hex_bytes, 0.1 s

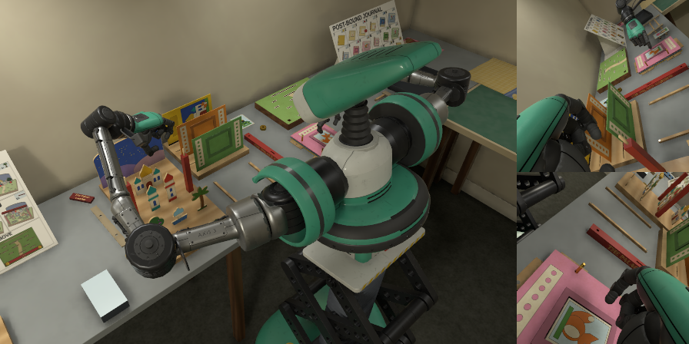R 248 929 1224, 1 100 0, -75 0 -66, 39, tips 15 10 116, 15 84 117, 7 44 69, -10 42 61, -22 40 55. L -264 730 890, 15 96 21, -56 26 -78, 17, tips 17 -24 107, 17 -69 108, 6 -43 74, -10 -41 66, -21 -39 60. Base. Camera 992, 0 68 73, 100 0 0

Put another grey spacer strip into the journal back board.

8018007CE80080080095F8008008008008008008008008008008008007FD802811800800800800800800D1D800800800800800800800800800800800800800800800800800800
